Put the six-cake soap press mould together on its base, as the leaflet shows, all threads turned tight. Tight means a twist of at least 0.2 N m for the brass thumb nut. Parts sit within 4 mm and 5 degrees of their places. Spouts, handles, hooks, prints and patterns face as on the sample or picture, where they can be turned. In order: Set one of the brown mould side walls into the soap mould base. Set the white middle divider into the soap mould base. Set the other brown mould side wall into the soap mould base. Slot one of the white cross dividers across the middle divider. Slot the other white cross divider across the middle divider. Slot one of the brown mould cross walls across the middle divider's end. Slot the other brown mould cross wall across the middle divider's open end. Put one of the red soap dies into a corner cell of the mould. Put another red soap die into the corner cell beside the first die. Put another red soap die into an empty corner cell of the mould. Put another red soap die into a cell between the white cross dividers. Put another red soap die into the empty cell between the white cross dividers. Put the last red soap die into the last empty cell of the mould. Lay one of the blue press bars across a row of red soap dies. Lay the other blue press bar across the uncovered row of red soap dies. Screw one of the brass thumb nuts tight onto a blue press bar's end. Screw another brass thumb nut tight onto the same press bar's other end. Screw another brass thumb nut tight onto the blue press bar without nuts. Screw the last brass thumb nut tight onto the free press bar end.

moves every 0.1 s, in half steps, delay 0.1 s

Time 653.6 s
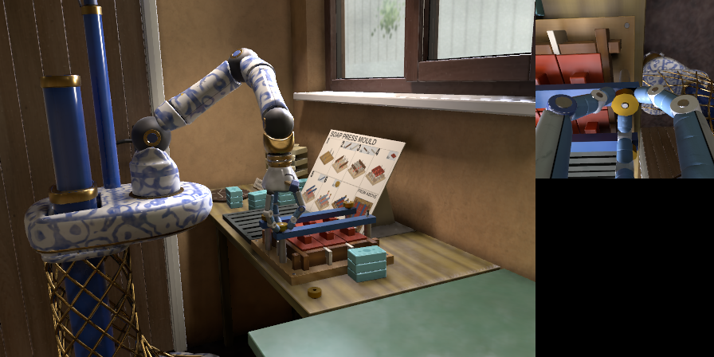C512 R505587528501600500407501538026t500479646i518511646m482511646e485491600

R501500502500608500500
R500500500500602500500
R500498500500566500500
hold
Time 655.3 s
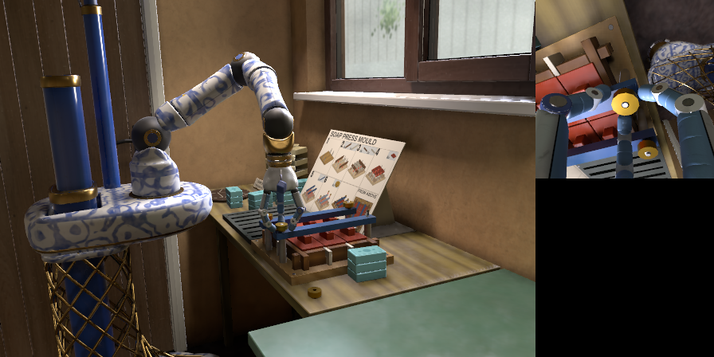C512 R505587528500600500405500532038t500472647i524514647m477513646e484489599

R500498500500392500500
R497498499500394500500
R500500500501394502500
R500500500501394502500e483476475
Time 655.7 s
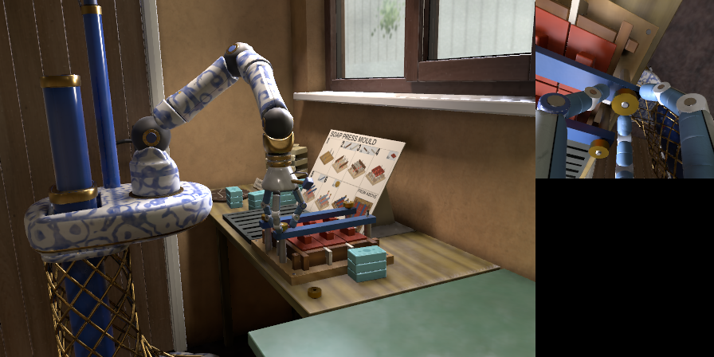C512 R505587528500600500410500456040t500472647i524514647m476513646e480482593

R500498500500392500500
R500498500502392499500
R499500498502394499500
R500500500500394500500e482482473
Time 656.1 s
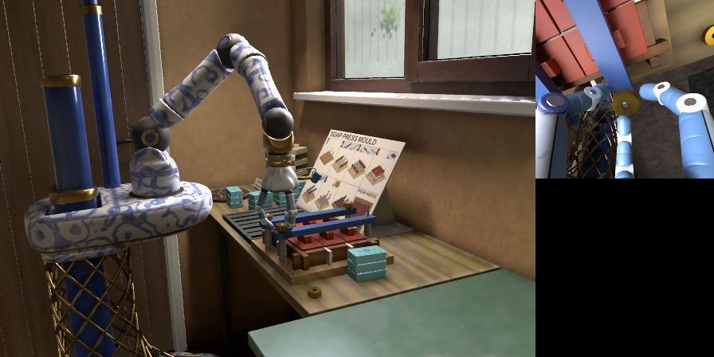C512 R505587528500600500467500406040t500472647i524514647m476513646e475477587

R500500500500392500500
R500498500500392500500
R499498498500394500500
R500500500501394502500
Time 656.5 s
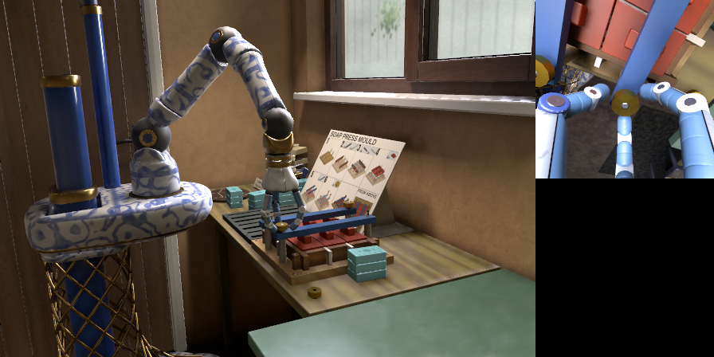C512 R505587527500600500543500410040t500472647i524514647m476513646e471473581

R501500502501392502500
R500500500500392500500
R500498500502394499500
R498500501500394500500e487492478
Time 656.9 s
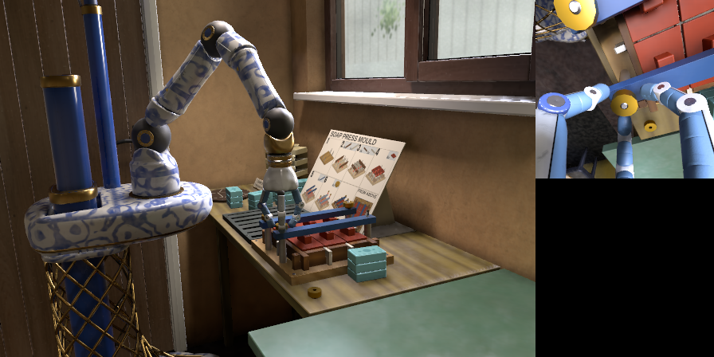C512 R505587528500600500594500466040t500472647i524514647m476513646e467470575

R500500500500392500500
R500500500500392500500
R500498500501394502500
R500500500500394500500
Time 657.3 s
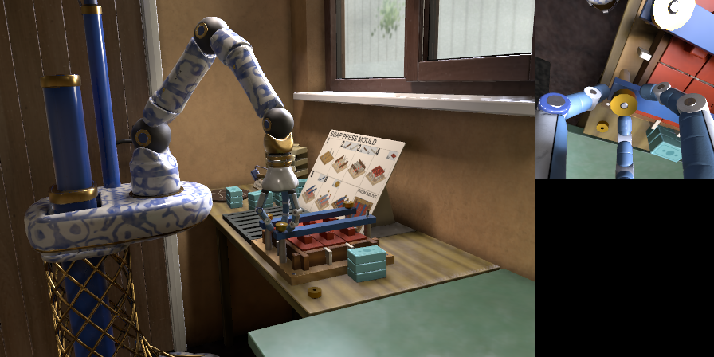C512 R505587527500600500591500542040t500472647i524514647m476513646e463469570

R500500500500394500500
R500500500500392500500
R500498500500392500500
R498498501500394500500t500504500i497498500m502499501
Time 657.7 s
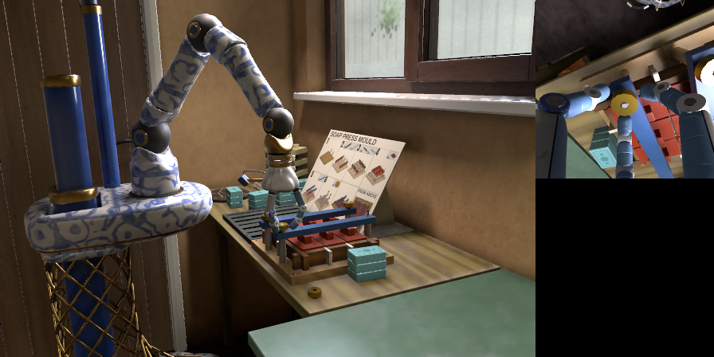C512 R505587528500600499535501594040t500472647i524514647m476513646e460468564

R498500501500404500500t500506500i495497500m504498501e487498482
R500500500502418499500t500506500i495497500m504498500
R500500500500446500500t500506500i495497500m505497500
R499498498500474500500t500501499i495497499m505497499
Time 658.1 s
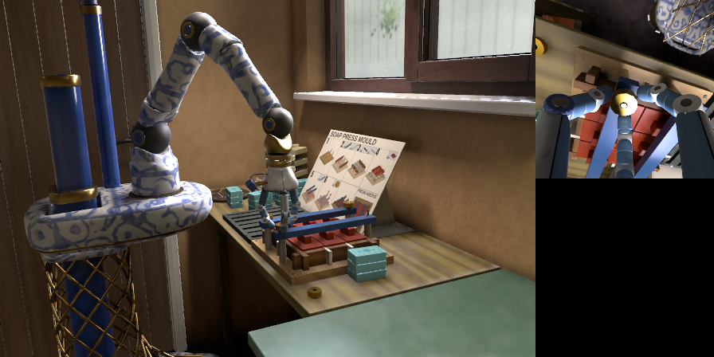C512 R504587527500600500471500596030t500477647i520511647m479512647e457467561

R501500502500488500500i495497499m503499499
R500500500500500500500t500505498i496498498m504498498
R500500500500542500500t500510497i492496496m508496496
R500500500500584500500t500512496i489494494m511494495
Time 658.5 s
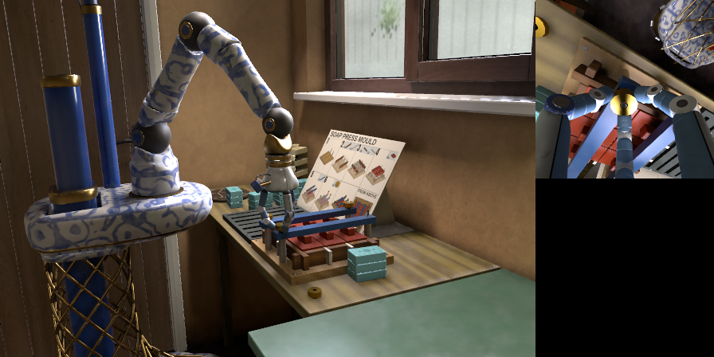C512 R504587527500600499467500595027t500478647i518510647m481511647e457467561

R501500502500604500500i488493494m512493494
R501498502500608500500t500511496i487493494m512492494
R500498500500608500500
R500500500500608500500e520506530
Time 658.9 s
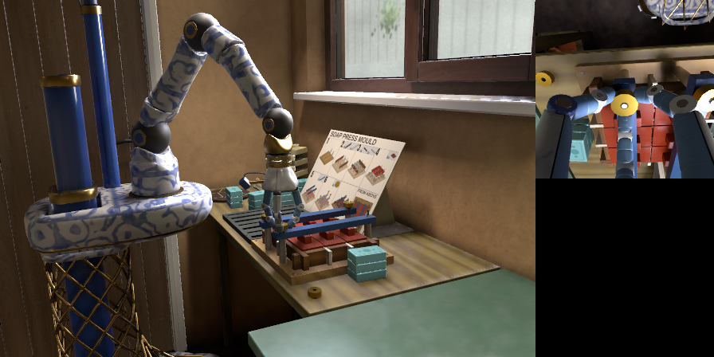C512 R504587527500600500540500592025t500479647i518510647m482511646e461468566

R500500500500608500500
R500498500500608500500
R500498500500610500500
R500500500500610500500
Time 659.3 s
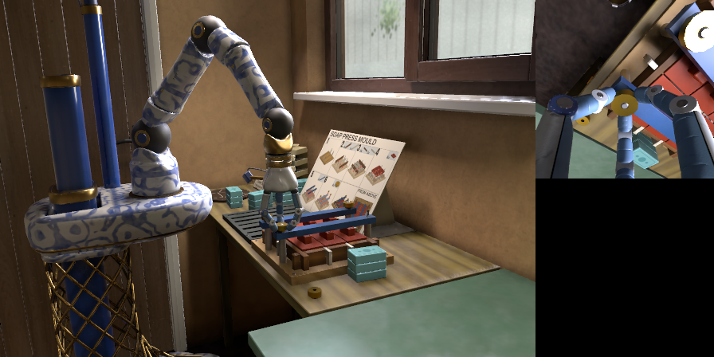C512 R504587528500600500593500536025t500480647i518510647m482511646e465469572

R500500500500608500500
R500498500500608500500
R500498500500608500500
R500500500500608500500e522514533
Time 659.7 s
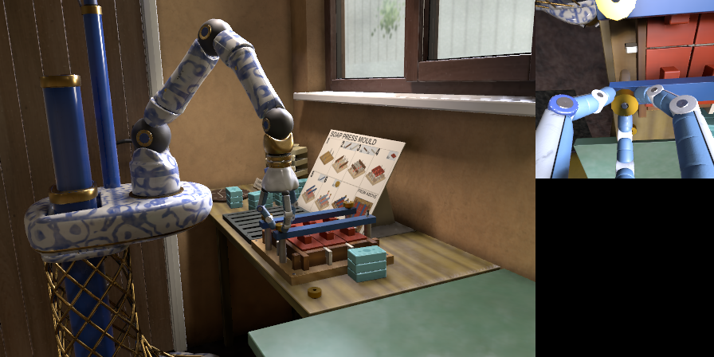C512 R505587528500600500591500459025t500480647i518510647m482511646e468471577

R500500500500608500500
R500498500498608501500
R500498500498608501500
R500500500500608500500m511491494
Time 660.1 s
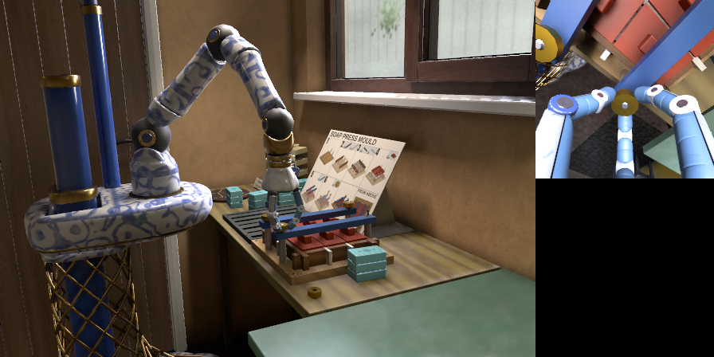C512 R505587528500600500536500407025t500480647i518510647m482511646e473475583

R500500500499608498500
R498500501500608500500
R498498501500608500500e522526533
R498498501500608500500
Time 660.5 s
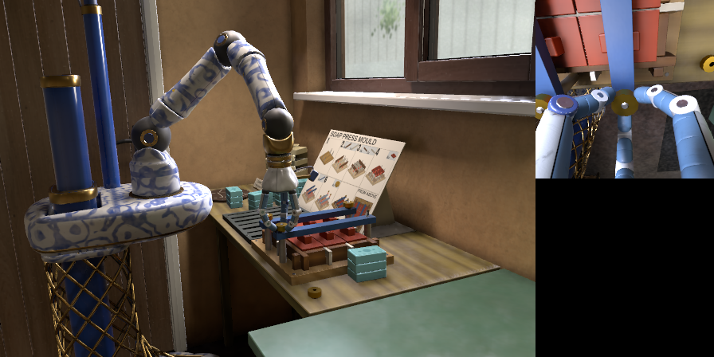C512 R505587528500600501459501409025t500480647i518510647m482511646e477479589

R498500501498608501500
R498500501498610501500
R498500501500608500500
R498500501500608500500
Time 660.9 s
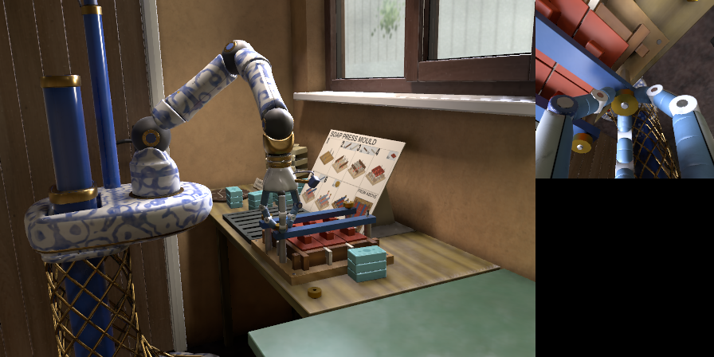C512 R505587528500600500406500465025t500480647i518510647m482511646e481485595

R500500500500608500500e521534527
R501500502500608500500
R499500503500608500500
R498500501500610500500
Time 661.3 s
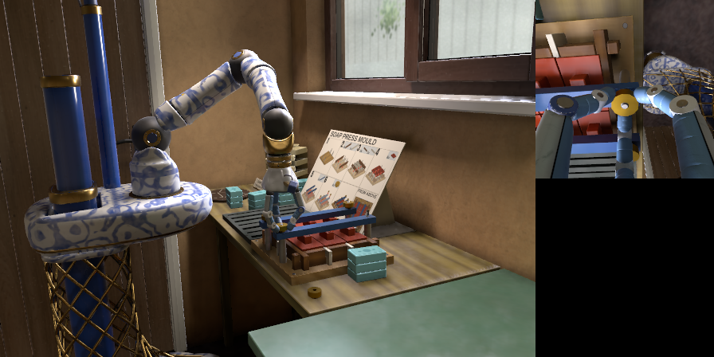C512 R505587528501600500409501541025t500480647i518510647m482511646e485491600

R500500500500610500500e517536520
R501500502500602500500
R501500502500564500500
hold
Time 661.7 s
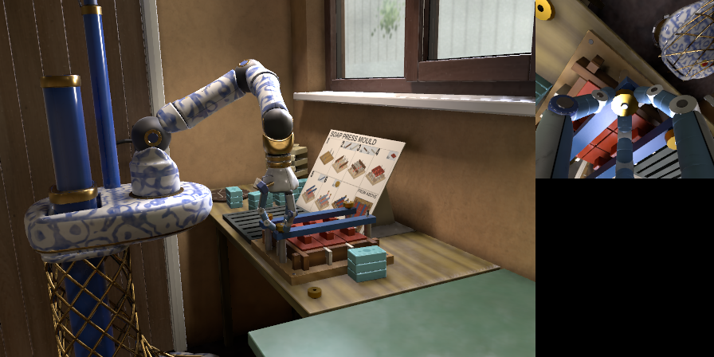C512 R505587528500600499461501592025t500479647i518510647m482510646e488497603

hold
hold
Rt500506498i493496497m506496498
R500498500500494500500t500499500i499500500m501500500
R500498500500490500500i501500500m499500500
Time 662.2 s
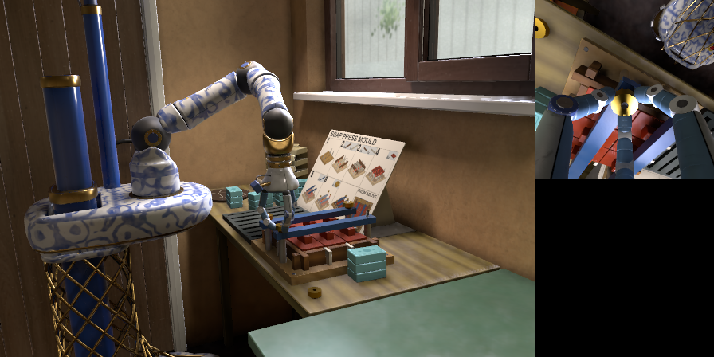C512 R505587528500600499464501593026t500479647i518510647m482511647e488497603

R500500500500482500500t500499500i501501500m499501500
R500500500501452502500t500498499i502501499m498501499
R500500500501416502500t500498500i502501500m498501500e491480489
R500500500500398500500t500493500i506503500m495503500
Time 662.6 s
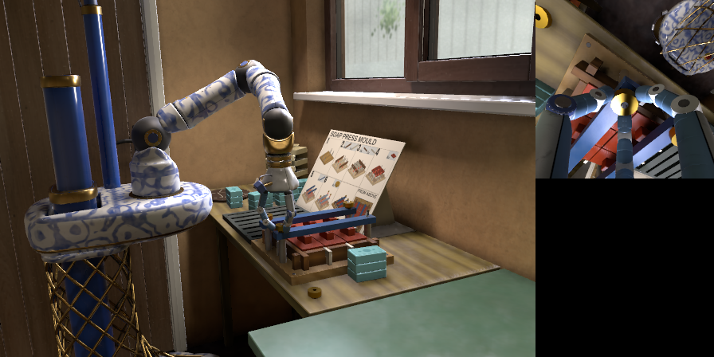C512 R505587528500600500442500581031t500476647i520512647m480512646e487495602

R500500500500394500500t500495500i504502500
R500498500500394500500m497502500
R500498500500394500500e484470481
R498500501500394500500t500501500
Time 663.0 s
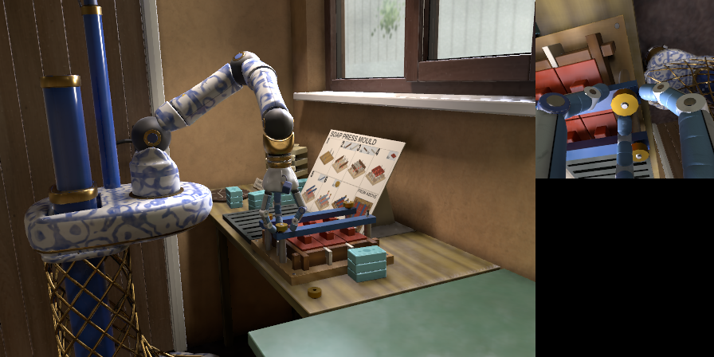C512 R505587528500600500402500518041t500471647i524514647m475514647e483488598

R500500500500394500500
R500498500500394500500
R500498500500394500500
R500500500501394502500
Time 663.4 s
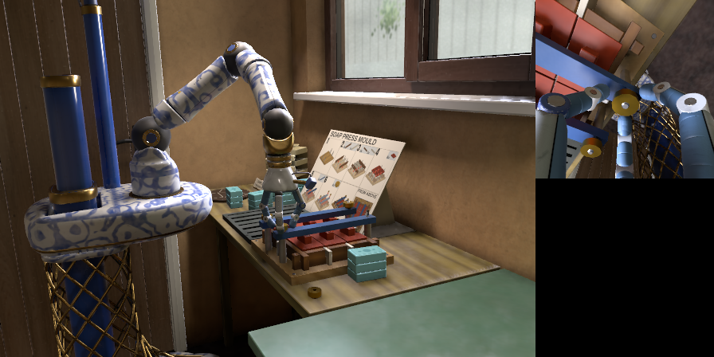C512 R505587528501600500417500445040t500472647i524514647m475514647e479481592

R499500498501396502500e485480474
R500500500500396500500
R500498500502394499500
R500498500500394500500
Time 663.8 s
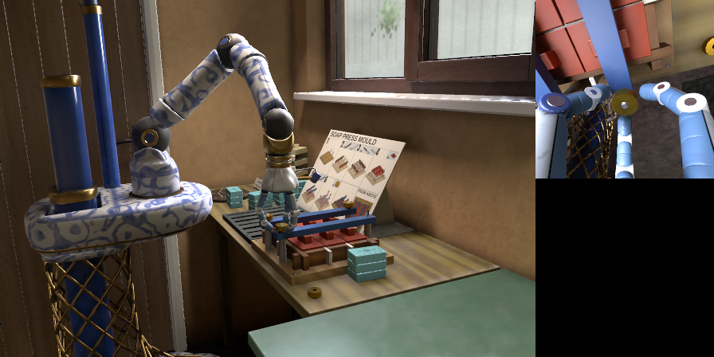C512 R505587528500600500478500402040t500472647i524514647m475514647e475477586

R499500498500394500500
R500500500501394502500
R500498500501394502500e485486474
R500500500500394500500
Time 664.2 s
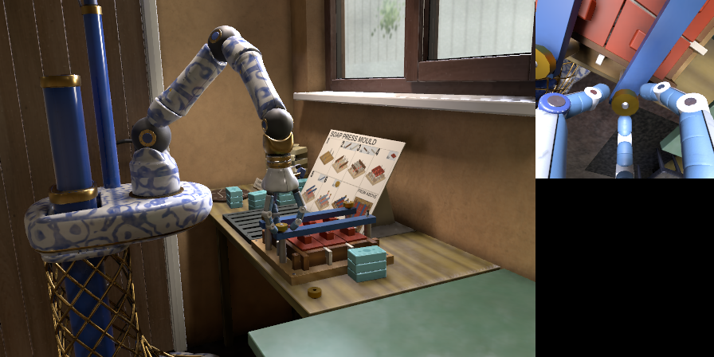C512 R505587528500600500552500415040t500472647i524514647m475514647e471473580

R498500501502396499500
R500500500502396499500
R500498500500394500500
R500498500500394500500
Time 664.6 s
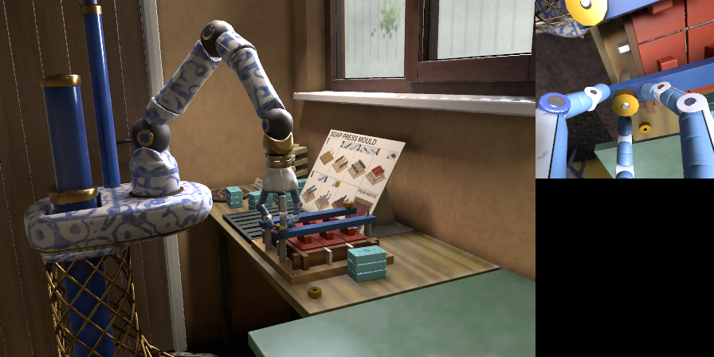C512 R505587528500600500597500475040t500472647i524514647m475514647e467470574

R500500500500396500500t500504500i497499500m502499500
R500500500500404500500t500506500i495497500m504497500e487496482
R500500500500418500500t500506500
R500500500500446500500t500506500i495497500m504497500
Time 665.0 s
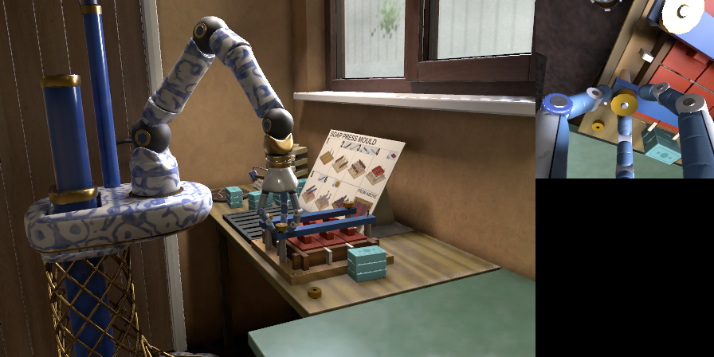C512 R505587528500600500589500545033t500477647i521512647m478513647e464469570

R500498500500474500500t500501500i495497500m505498500
R501500502500488500500i499500500m505498500
R500500500500502500500t500505498i496498498m503499499
R500500500500544500500t500510496i492496496m507497496
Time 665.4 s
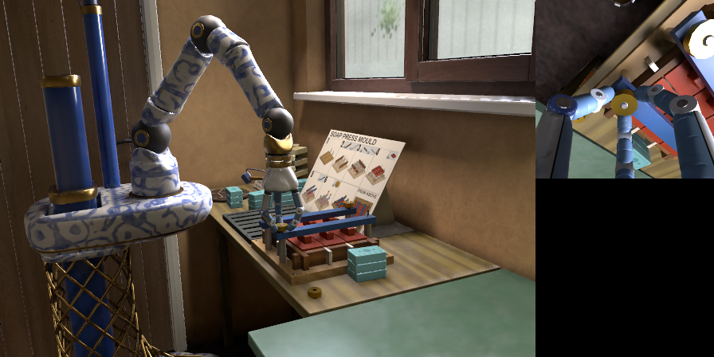C512 R505587528500600500579500562028t500477648i519511647m480511647e463469569

R500500500500588500500t500511496i490494495m508495495
R501500502500610500500i490494495m508494495
R500498500500614500500t500510496i489494495m509493496
R500498500500614500500t500511495i488493494m510492495
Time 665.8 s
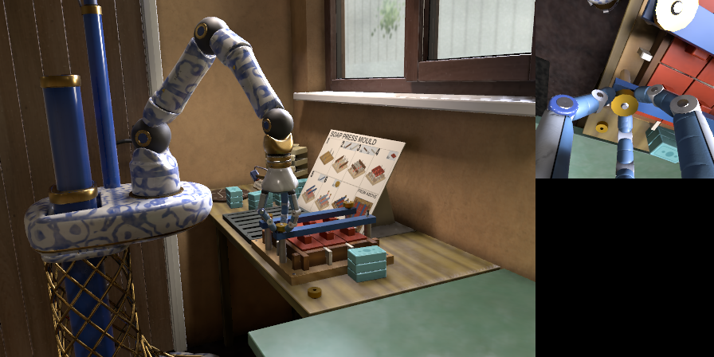C512 R504587528500600500600500505026t500480647i518510646m481511646e466470574

R502498499500614500500i487493494m511492495e524514532
R500498500500614500500
R500498500500614500500
R500500500500614500500
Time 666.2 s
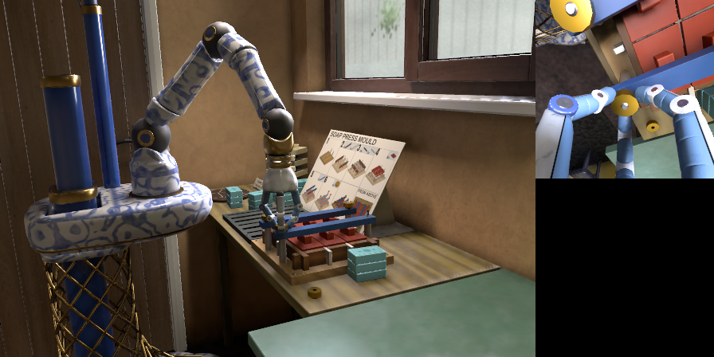C512 R505587528500600501571500429026t500480647i518510646m481511646e471473580

R500498500498614501500
R500498500498614501500
R500498500500606500500e522522533
R499498498500568500500
